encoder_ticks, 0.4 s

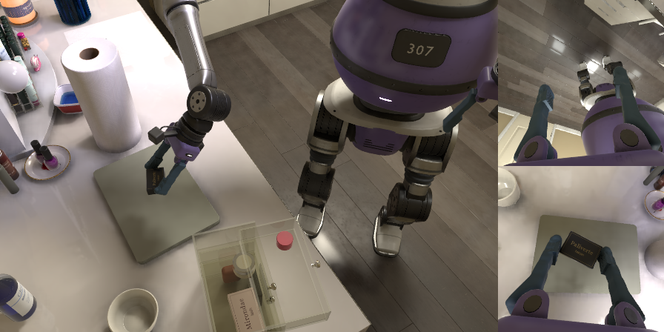R joints 67 65 -94 96 -149 66 -75, 546 -503 122, 47 -48 -74, -76 -65 -7, 63. L joints 101 32 -93 112 -80 90 -101, 414 110 314, 0 0 -100, 0 -100 0, 100. Torso joints 291. Camera 1039 -147 892, -59 -17 -79, -27 96 -1
2815,2791,977,3145,350,2800,1192,63,3197,2417,993,3320,1136,3066,900,100,291

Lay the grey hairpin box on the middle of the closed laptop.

2742,2786,958,3072,292,2702,1241,51,3197,2417,993,3320,1136,3067,900,100,291
